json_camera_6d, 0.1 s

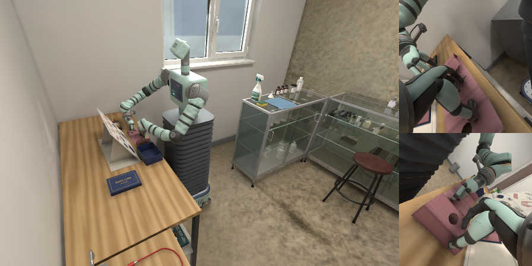R -543 -16 1587, -2 94 34, 57 29 -76, 35, tips 12 -1 105, 17 27 84, 3 65 105. L -445 48 1558, -3 86 50, 55 43 -71, 28, tips 13 -11 90, 13 -68 91, 5 -36 62. Base. Camera 864, 5 -86 -51
{"right": {"position": [-0.543, -0.016, 1.587], "rotation": [0.819, -0.183, 0.544, 0.574, 0.293, -0.765], "gripper": 0.035, "thumb": [0.012, -0.001, 0.105], "index": [0.017, 0.027, 0.084], "middle": [0.003, 0.065, 0.105]}, "left": {"position": [-0.445, 0.048, 1.558], "rotation": [0.831, -0.254, 0.495, 0.555, 0.433, -0.710], "gripper": 0.028, "thumb": [0.013, -0.011, 0.090], "index": [0.013, -0.068, 0.091], "middle": [0.005, -0.036, 0.062]}, "base": [0.000, 0.000, 0.000]}

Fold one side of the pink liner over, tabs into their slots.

{"right": {"position": [-0.546, -0.011, 1.589], "rotation": [0.825, -0.222, 0.520, 0.564, 0.382, -0.732], "gripper": 0.033, "thumb": [0.012, -0.001, 0.105], "index": [0.017, 0.027, 0.084], "middle": [0.003, 0.061, 0.104]}, "left": {"position": [-0.445, 0.053, 1.560], "rotation": [0.830, -0.255, 0.496, 0.557, 0.418, -0.718], "gripper": 0.032, "thumb": [0.013, -0.011, 0.091], "index": [0.011, -0.075, 0.094], "middle": [0.005, -0.037, 0.062]}, "base": [0.000, 0.000, 0.000]}
